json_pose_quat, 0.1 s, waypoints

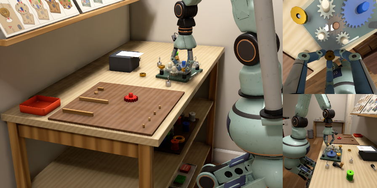R 261 -179 62, -1 0 -100, -96 -27 1, 25, tips 0 -20 146, 17 11 146, -18 9 146. Base. Camera -100 1387 554, 32 -88 -36, -94 -33 -1
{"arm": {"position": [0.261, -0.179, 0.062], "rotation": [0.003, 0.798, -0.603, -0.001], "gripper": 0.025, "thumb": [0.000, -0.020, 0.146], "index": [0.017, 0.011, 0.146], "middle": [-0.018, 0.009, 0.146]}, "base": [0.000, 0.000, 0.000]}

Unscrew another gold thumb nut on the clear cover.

{"arm": {"position": [0.261, -0.179, 0.063], "rotation": [0.002, 0.986, -0.167, -0.004], "gripper": 0.010, "thumb": [0.000, -0.011, 0.143], "index": [0.004, 0.001, 0.140], "middle": [-0.004, 0.003, 0.140]}}
